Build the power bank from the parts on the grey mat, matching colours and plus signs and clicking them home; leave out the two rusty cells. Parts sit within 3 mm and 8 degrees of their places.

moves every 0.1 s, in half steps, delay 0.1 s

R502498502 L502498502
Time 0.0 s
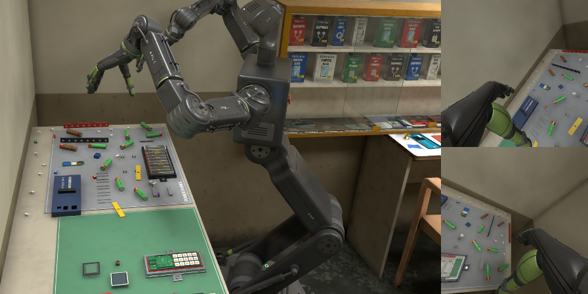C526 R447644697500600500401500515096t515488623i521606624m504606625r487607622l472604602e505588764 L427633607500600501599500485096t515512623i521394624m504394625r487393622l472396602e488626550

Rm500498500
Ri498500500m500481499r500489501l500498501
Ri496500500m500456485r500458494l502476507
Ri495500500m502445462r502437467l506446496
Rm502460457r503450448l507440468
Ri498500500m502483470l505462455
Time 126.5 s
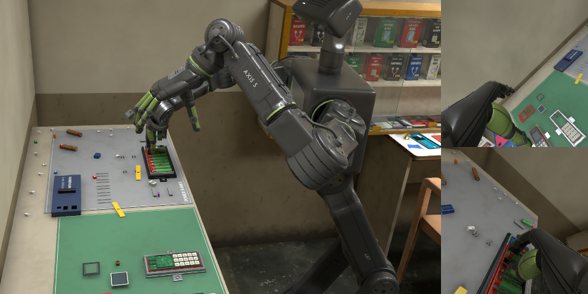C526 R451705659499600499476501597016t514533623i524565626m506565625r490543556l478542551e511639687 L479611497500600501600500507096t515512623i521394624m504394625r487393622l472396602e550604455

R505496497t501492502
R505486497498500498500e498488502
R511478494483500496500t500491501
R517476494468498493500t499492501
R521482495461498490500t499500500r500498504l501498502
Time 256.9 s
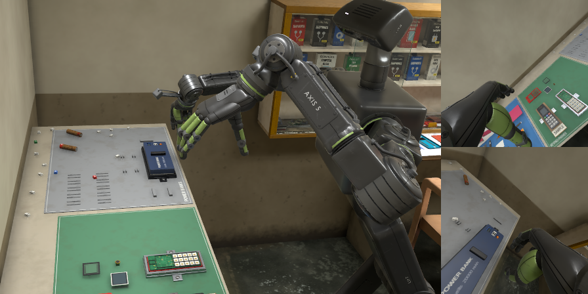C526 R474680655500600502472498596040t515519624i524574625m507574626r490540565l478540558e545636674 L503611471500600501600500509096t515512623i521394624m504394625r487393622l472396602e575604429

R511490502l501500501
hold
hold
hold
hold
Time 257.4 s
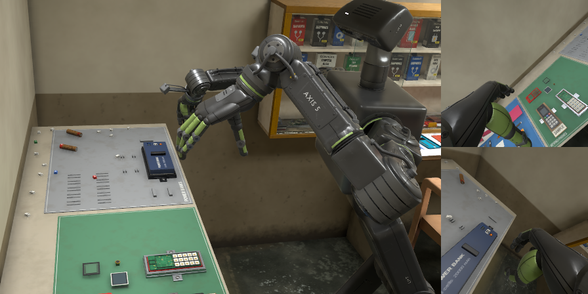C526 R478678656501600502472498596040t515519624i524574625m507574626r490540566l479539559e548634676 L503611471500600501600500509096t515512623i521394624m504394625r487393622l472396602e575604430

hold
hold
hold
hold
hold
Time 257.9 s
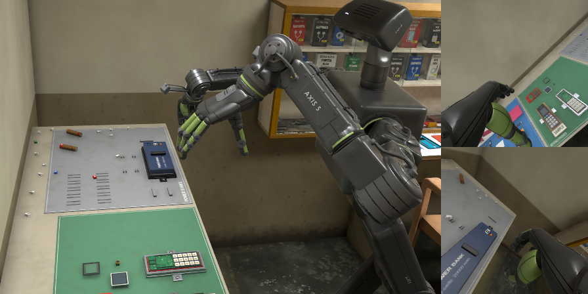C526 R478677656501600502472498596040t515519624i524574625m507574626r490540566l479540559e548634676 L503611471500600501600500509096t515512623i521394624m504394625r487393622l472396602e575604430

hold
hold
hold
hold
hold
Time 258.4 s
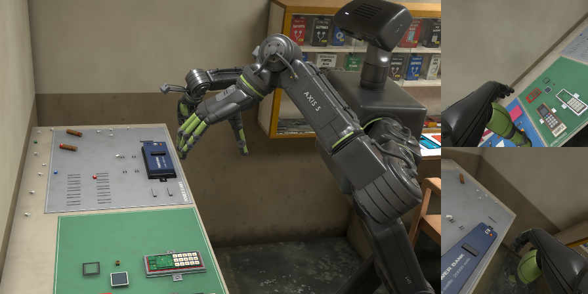C526 R478677656501600502472498596040t515519624i524574625m507574626r490540566l479540559e548634676 L503611471500600501600500509096t515512623i521394624m504394625r487393622l472396602e575604430

done
